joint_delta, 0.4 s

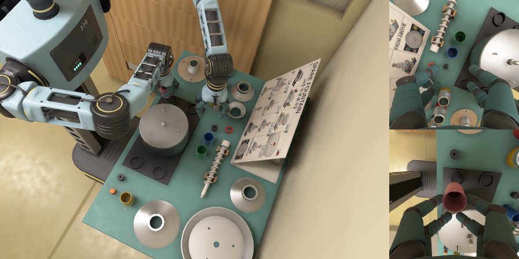R joints 91 -8 -108 93 90 -72 94, 314 116 140, -1 -1 -100, 99 11 -1, 34, tips 19 -24 131, 19 26 131, -19 11 127, -19 -12 127. L joints 94 32 -107 87 -80 65 -104, 523 90 182, 3 -21 -98, -91 -40 6, 52, tips 19 34 131, 19 -34 131, -19 -34 131, -19 34 131. Torso joints 735. Base. Camera 670 -397 1143, -16 38 -91, 91 42 1

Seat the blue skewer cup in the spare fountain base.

R437443440400468556532485t500510498i500485496m500500500r500500500 L392428490385469408330501t500500499i500500500m500500500r500500500 B500500500
